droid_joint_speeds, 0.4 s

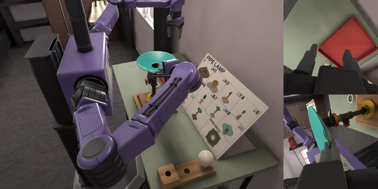R joints 148 77 48 126 5 -72 43, 352 -120 1092, -16 88 -44, 8 -43 -90, 2. L joints 135 58 49 87 76 110 -152, 530 390 992, 0 0 -100, 69 -73 0, 59. Torso joints 665. Base. Camera 210 -781 1545, 6 76 -65, 99 -12 -5

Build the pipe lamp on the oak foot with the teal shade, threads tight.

[-0.18, -0.52, 0.15, 0.02, 0.13, 0.58, -0.32, 1.00, 0.01, 0.00, 0.00, 0.01, 0.00, 0.00, 0.01, 0.37, 0.000, 0.000, 0.000, 0.000]
